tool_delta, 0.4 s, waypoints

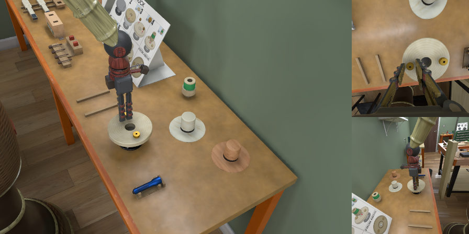R -138 842 842, 0 100 0, 43 0 -90, 32. Camera 1790, 4 71 70, 100 -5 0

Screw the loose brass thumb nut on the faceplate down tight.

R500499500500500443500
